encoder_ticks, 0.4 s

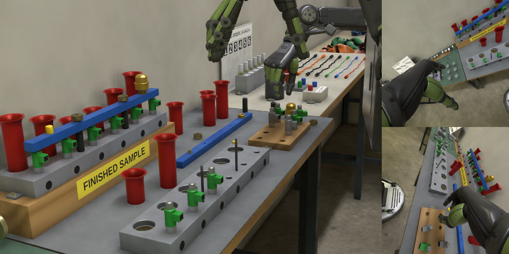R joints 89 106 -82 131 115 -62 -33, 293 -324 160, 0 2 -100, 57 82 2, 15, tips 15 26 124, 15 68 125, 7 43 74, -10 40 66, -22 39 60. L joints 123 85 -58 118 104 -114 35, 280 382 396, 0 0 -100, -100 0 0, 96, tips 15 12 123, 21 -106 124, 4 -106 125, -13 -107 122, -28 -104 102. Torso joints 415. Base. Camera 197 1099 519, 24 -92 -30, -97 -24 -4
3056,3250,1116,3541,3355,1339,1669,15,15,26,124,15,68,125,7,43,74,-10,40,66,-22,39,60,3444,3019,1387,3389,3226,746,2451,96,15,12,123,21,-106,124,4,-106,125,-13,-107,122,-28,-104,102,415,0,0,2048

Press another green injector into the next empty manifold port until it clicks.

3037,3359,1060,3420,3420,1302,1441,15,15,26,124,15,69,125,6,43,74,-10,40,66,-21,39,60,3444,3019,1387,3389,3225,746,2450,96,15,12,123,21,-106,124,4,-106,125,-13,-107,122,-28,-104,102,415,0,0,2048
